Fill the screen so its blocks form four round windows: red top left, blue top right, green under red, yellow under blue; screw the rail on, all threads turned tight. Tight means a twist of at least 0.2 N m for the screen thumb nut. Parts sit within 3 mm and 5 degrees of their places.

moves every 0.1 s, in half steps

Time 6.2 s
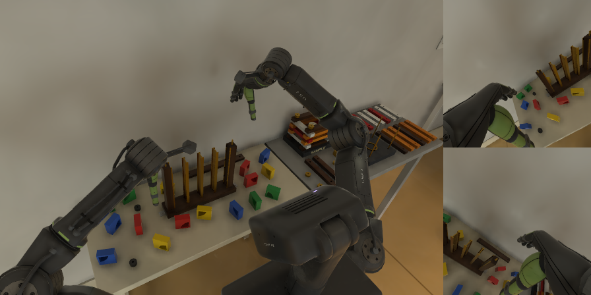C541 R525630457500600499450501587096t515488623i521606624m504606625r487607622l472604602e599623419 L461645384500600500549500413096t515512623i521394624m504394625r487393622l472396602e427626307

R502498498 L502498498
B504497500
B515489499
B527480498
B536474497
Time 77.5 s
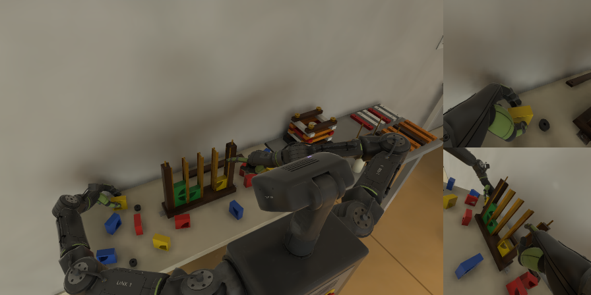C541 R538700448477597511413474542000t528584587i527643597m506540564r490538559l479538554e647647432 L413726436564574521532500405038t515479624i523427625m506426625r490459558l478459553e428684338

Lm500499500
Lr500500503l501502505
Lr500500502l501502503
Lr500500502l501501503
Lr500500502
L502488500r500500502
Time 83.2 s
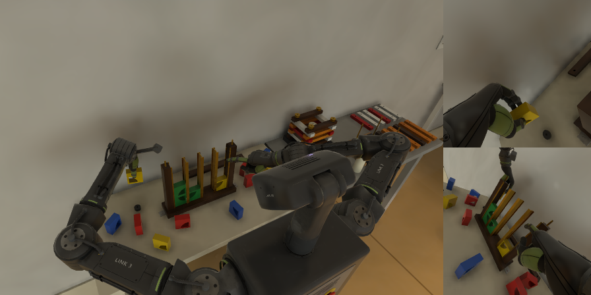C541 R538700448477597511413474542000t528584587i527643597m506540564r490538559l479538554e647646433 L434692445497600500529500404018t515471624i524437625m506437625r490459557l479460551e427657347

L581446529498494502500e527464556
L583444529500494502500
L583444529500494502500
L583448527498494502500
L583448525498494502500
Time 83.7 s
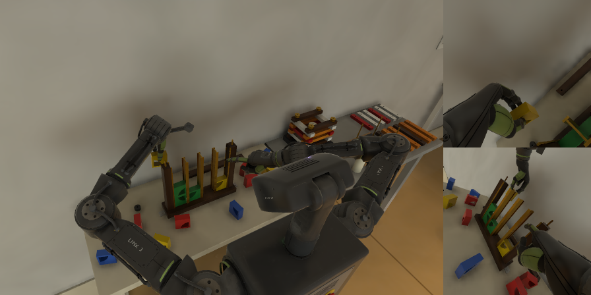C541 R539700448477597511413474542000t528584587i527643597m506540564r490538559l479538554e647647432 L457678453495600498535500406018t515471624i524437625m506437625r490458556l478459551e436648362

L584448521498494504500
L586448518500494504500
L588450516500494502500e556458547
L588452514500492502500e562456545
L587452512500492502500
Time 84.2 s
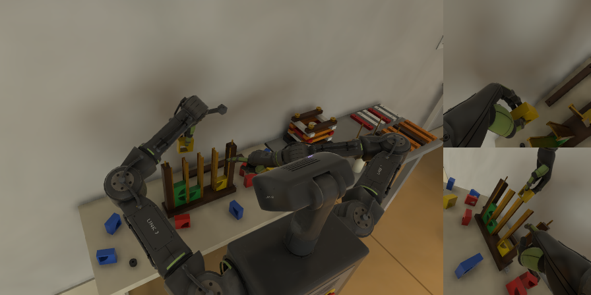C541 R539700448477597511413474542000t528584587i527643597m506540564r490538559l479538554e647647432 L481665458492600497541500409018t515471624i524437625m506437625r490458556l478459551e451637376

L589456510498494502500
L591458510498494502500
L593464508498494502500e581466531
L587480504500494502500e576462521
L577496503500494502500e567464510
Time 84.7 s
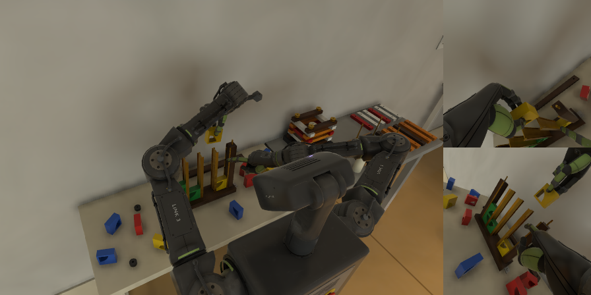C541 R539700448477597511413474542000t528584587i527643597m506540564r490538559l479538554e647647432 L506656461490599495546500411018t515471624i524437625m506437625r490458556l478459551e472627385

L548512500e543478506
L520522498500498500500e519496506
L504518498
L502508498500500500500
hold
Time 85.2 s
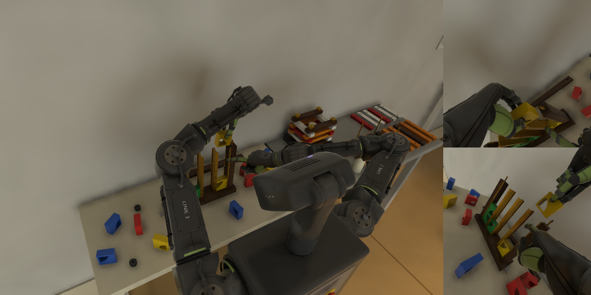C541 R538700448477597511413474542000t528584587i527643597m506540564r490538559l479538554e647647433 L513660461490599494548500412018t515471624i524437625m506437625r490458556l478459551e478625386

hold
hold
hold
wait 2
L498498496
L495498494
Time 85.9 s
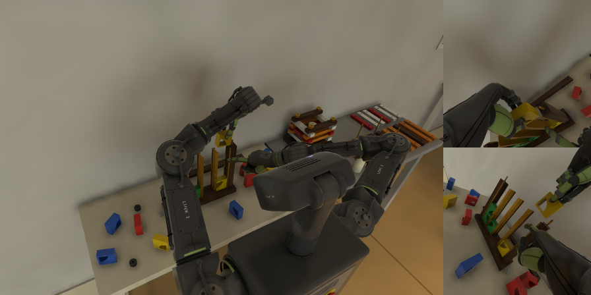C541 R539700448477597511413474542000t528584587i527643597m506540564r490538559l479538554e647647432 L513660461489599494548500412018t515471624i524437625m506437625r490458556l478459551e478625386

hold
hold
hold
R490500503 L500508498502502500500
R481500508 L500518498504504500500m500512495r500499499l500499500
